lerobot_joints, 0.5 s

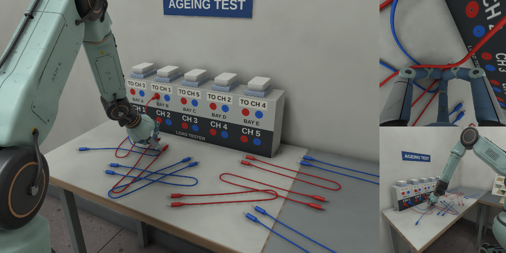R joints -28 35 112 53 -21 23, 526 231 29, 62 6 -79, 47 -83 30, 2, tips 0 -10 132, 6 3 130, -8 6 133. Torso joints 218. Base. Camera -153 -468 546, 71 56 -43, 61 -79 -3
{"j1.pos": -27.7, "j2.pos": 34.6, "j3.pos": 112.4, "j4.pos": 53.4, "j5.pos": -21.2, "j6.pos": 23.4, "grip.pos": 1, "thumb_x.pos": 0.0, "thumb_y.pos": -9.6, "thumb_z.pos": 132.3, "index_x.pos": 6.0, "index_y.pos": 3.4, "index_z.pos": 129.6, "middle_x.pos": -8.4, "middle_y.pos": 6.2, "middle_z.pos": 132.6, "t1.pos": 217.8, "forward.pos": 0.0, "left.pos": 0.0, "turn_left.pos": 0.0}

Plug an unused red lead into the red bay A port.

{"j1.pos": -38.3, "j2.pos": 24.9, "j3.pos": 112.8, "j4.pos": 77.0, "j5.pos": -27.0, "j6.pos": 3.7, "grip.pos": 0, "thumb_x.pos": 0.0, "thumb_y.pos": -3.6, "thumb_z.pos": 128.4, "index_x.pos": 0.6, "index_y.pos": 0.1, "index_z.pos": 126.7, "middle_x.pos": -0.2, "middle_y.pos": 0.1, "middle_z.pos": 126.7, "t1.pos": 217.9, "forward.pos": 0.1, "left.pos": 0.0, "turn_left.pos": 0.0}
